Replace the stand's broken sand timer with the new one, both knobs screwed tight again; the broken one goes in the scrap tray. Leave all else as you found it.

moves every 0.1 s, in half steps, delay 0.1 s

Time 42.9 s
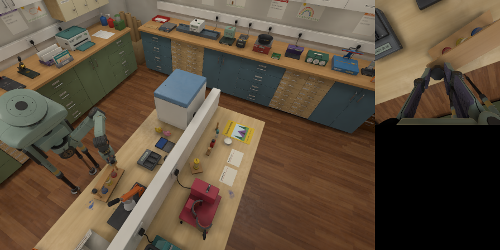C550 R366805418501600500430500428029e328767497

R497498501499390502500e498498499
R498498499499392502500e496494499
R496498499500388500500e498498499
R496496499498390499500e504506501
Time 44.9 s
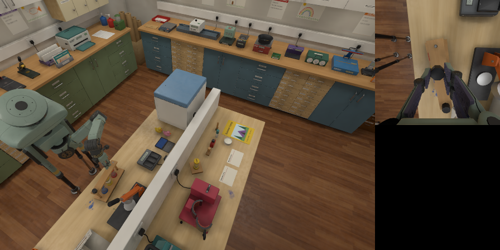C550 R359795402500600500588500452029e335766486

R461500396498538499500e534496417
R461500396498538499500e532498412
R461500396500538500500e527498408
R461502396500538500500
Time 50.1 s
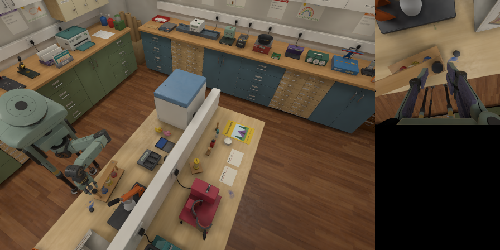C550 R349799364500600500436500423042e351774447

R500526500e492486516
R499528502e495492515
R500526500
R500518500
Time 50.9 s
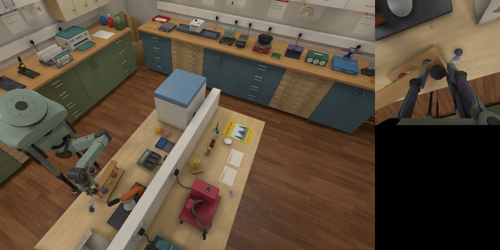C550 R349807364500600500421500438042e351775449

R500498500500606500500e503508497
R500500500500606500500e501502498
R500502500500610500500e500500500
R500500500500610500500e497494501
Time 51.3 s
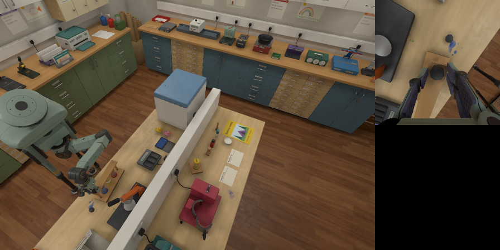C550 R349807364500600500401500511042e351777449

R500500500500608500500e501500498
R502500501500608500500e498494499
R500500500500606500500
R500500500500608500500e500498500
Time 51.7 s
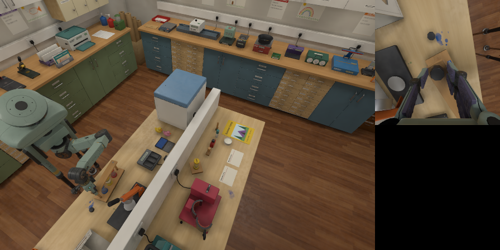C550 R349807364500600500438500578042e351776449

R500500500500600500500
R500500500501566498500
R500500500500524500500
hold
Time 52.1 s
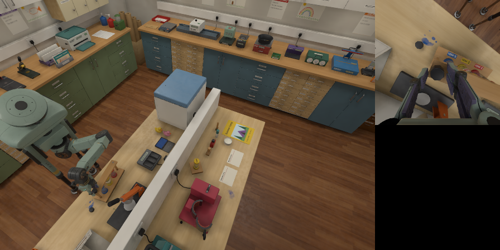C550 R349807364500600500491500600042e352778449

R500500500500500500482
hold
hold
hold
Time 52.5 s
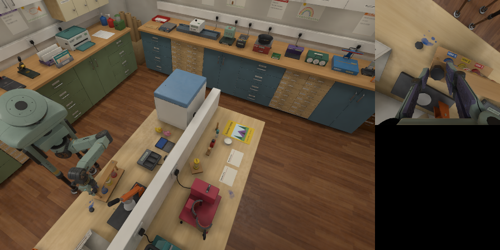C550 R349807364500600500491500600035e352778449

hold
hold
hold
R500500500500500500493
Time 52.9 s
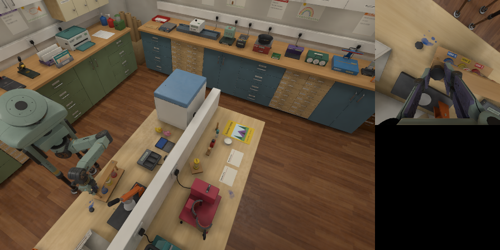C550 R349807364500600500491500600029e352778449

hold
hold
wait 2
R500500500500454500500e490476505
R500500500500408500500
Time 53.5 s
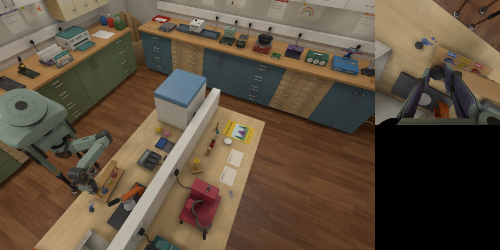C550 R349807364500600500491500600029e352778449

R500500500500388500500
R500500500500388500500
R500500500500388500500
R500500500500384500500e492484505
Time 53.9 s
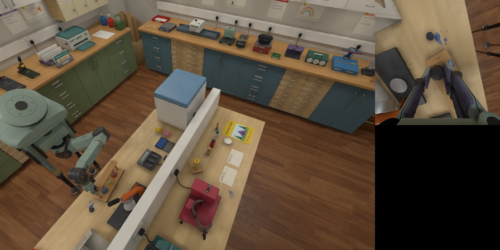C550 R349807364500600500427500569029e348770451

R500500500500386500500e502504501
R500500500500386500500e502504501
R499500502500386500500e502504501
R499500502500386500500e497496503
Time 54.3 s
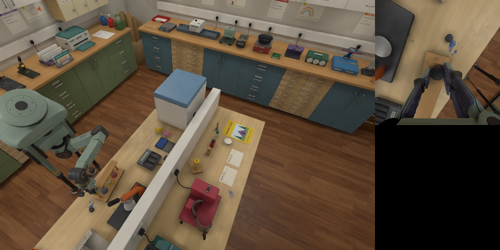C550 R349807364500600500400500492029e347767452

R499498502500388500500e499500502
R497498501500386500500e499498502
R497498501500386500500e502502501
R497498501500386500500e502504501
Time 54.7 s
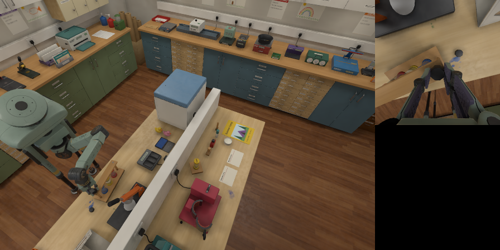C550 R349807364500600500438500421029e347767452

R497498501500386500500e500500500
R497498501500384500500e503504499
R498498499500384500500e497494501
R498498499500388500500e499500502
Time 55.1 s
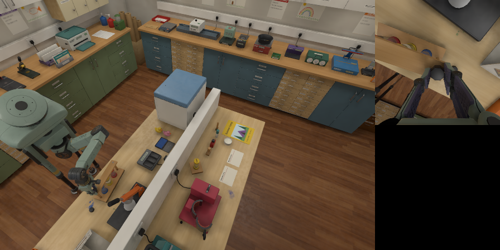C550 R349807364500600500518500402029e347768452

R498498499500388500500e495490502
R498498499500396500500
R498498499500430500500
hold
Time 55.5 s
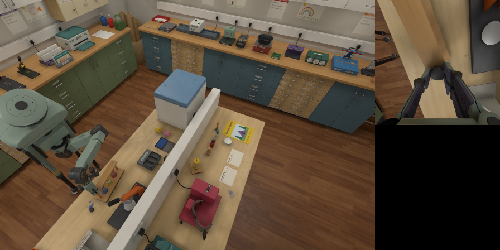C550 R349807364500600500583500444029e346765452

R498500499500496500500
hold
R498500499500500500510
R498500499500502500509
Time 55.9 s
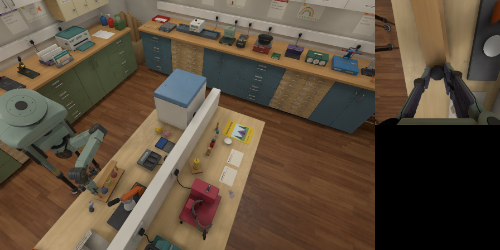C550 R349807364500600500589500454029e345763453

hold
hold
R502498501500506500500
R500498500500542500500
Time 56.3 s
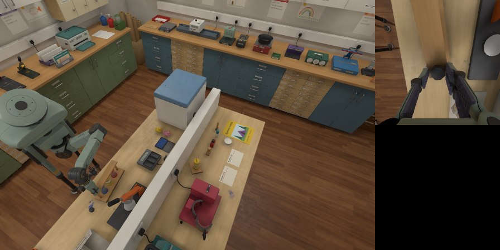C550 R349807364500600500589500454038e345763453

R500500500500584500500e520536492
R500502500500604500500
R500502500500608500500
R500500500500608500500
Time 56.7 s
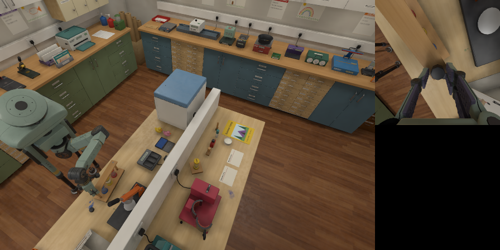C550 R349806364500600500556500417038e348769451

R500500500501608498500
R500500500500606500500e507516492
R500500500500608500500
R500500500500608500500e501502498
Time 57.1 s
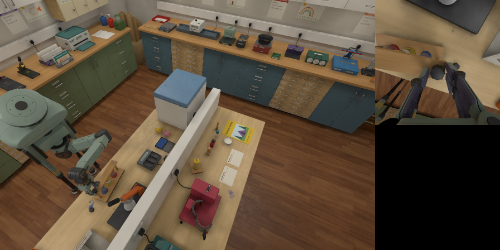C550 R349806364500600500481500402038e351775449

R500502500500608500500e500500500
R500500500501606498500e497494501
R500500500500606500500e500500500
R500500500500608500500e499498502
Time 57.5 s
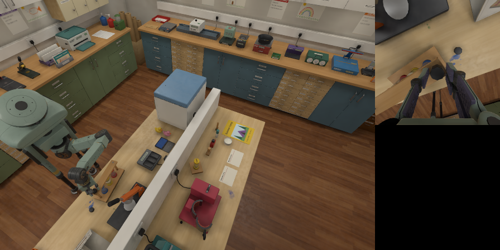C550 R349806364500600500417500444038e351776449

R500500500500608500500e500500500
R500500500500608500500e503506499
R500500500500606500500e500500500
R500500500500608500500e500500500
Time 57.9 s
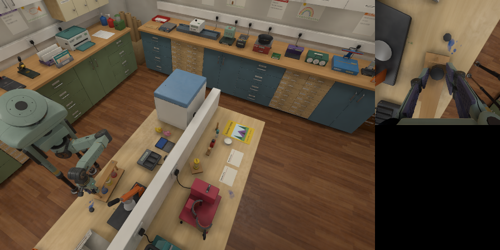C550 R349806364500600500402500519038e351776449

R500500500500610500500e497494501
R500500500500606500500e500500500
R502500501500608500500e499498502
R500500500500606500500
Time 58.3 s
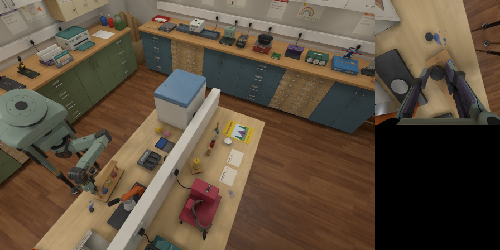C550 R349806364500600500445500583038e351776449

R500500500500610500500e500498500
R500500500500608500500e500500500
R500498500500606500500e495490502
R500500500500608500500e501502498
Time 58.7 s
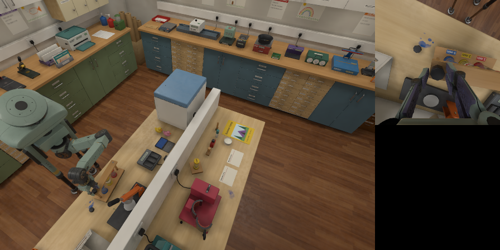C550 R349806364500600500519500598038e351776449

R500500500500608500500e497494501
R500500500500608500500e501502498
R500500500500600500500
R500500500500566500500
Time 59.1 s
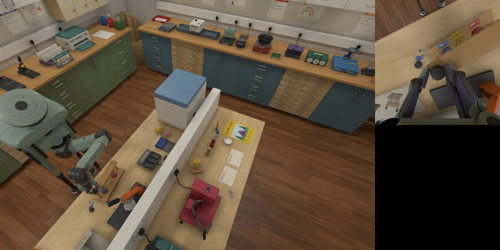C550 R349806364500600500582500557038e351776449

hold
hold
R498500499500500500486
hold
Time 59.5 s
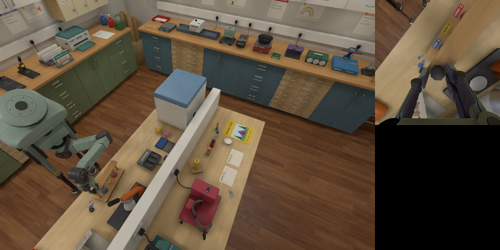C550 R349806364500600500595500530038e352779448

hold
hold
hold
hold
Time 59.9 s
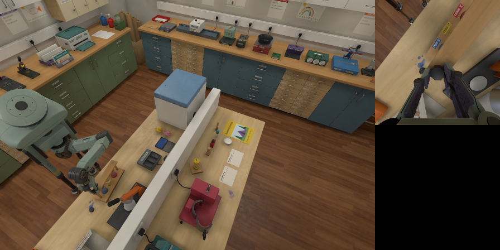C550 R349806364500600500595500530029e352779448

R500500500500494500493
R498500499500456500500
R498500499500414500500
R498500499500394500500
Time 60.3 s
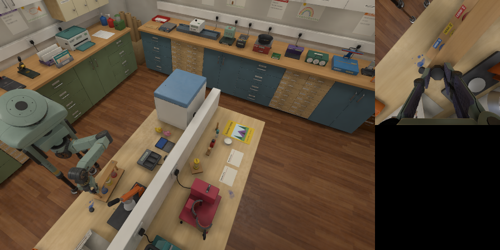C550 R349806364500600500591500542029e352778449

R500500500500390500500e480456514
R500500500500390500500
R500500500500390500500
R500500500500392500500e492486504
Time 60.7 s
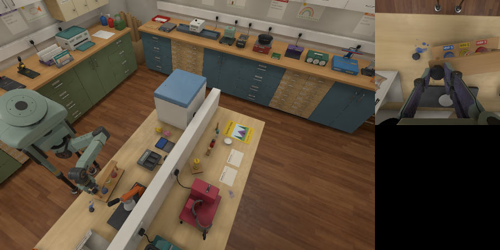C550 R349806364500600500535500594029e348769451

R498500499500390500500e503504499
R498500499500390500500e503504499
R498500499500390500500e503506499
R500500500500388500500e497496501
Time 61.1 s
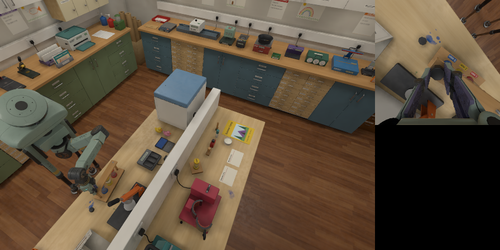C550 R349806364500600500458500591029e347768452

R500500500500388500500e500500500
R500500500500390500500e500500500
R500500500500392500500e503504499
R498500499500390500500e499498502
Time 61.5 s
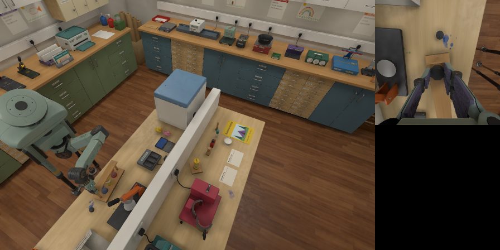C550 R349806364500600500406500533029e347768452

R498500499500390500500e500500500
R500500500500390500500e503504499
R500500500500392500500e500500500
R500500500500392500500e499500502
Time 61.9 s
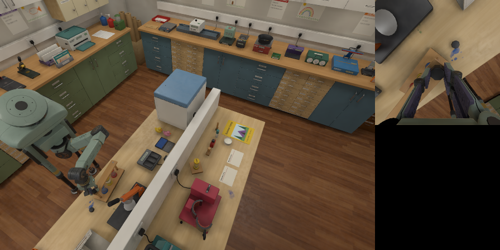C550 R349806364500600500411500454029e347768451

R498500499500390500500e497496501
R498500499500390500500e499498502
R498500499500390500500e497496501
R498500499500388500500e502504501
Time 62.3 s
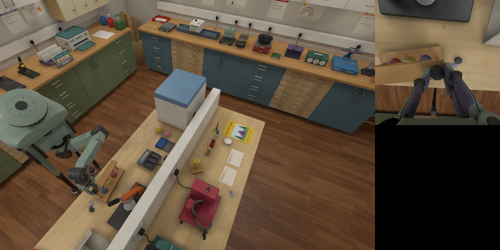C550 R349806364500600500469500405029e347767452

R498500499500390500500e502504501
R498500499500392500500e503504499
R498500499500390500500
R498500499500390500500e492488504
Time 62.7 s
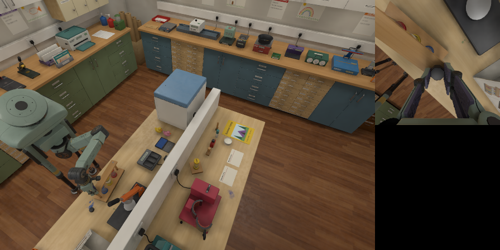C550 R349806364500600500547500412029e347768452

R498500499500398500500e497496501
R498500499500434500500
R498500499500476500500
hold
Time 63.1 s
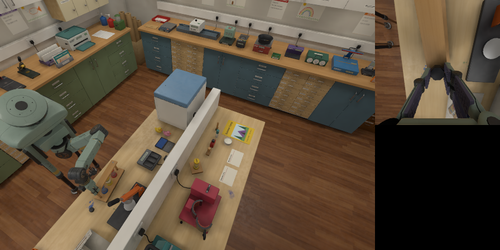C550 R349806364500600500592500461029e346765452

hold
R498500499500502500510
R498500499500502500509
hold
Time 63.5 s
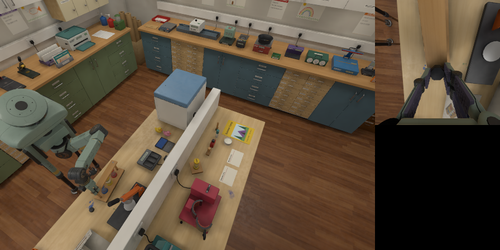C550 R349806364500600500593500463029e346765452

hold
R502500501500508500500
R502500501500544500500
R500500500500582500500
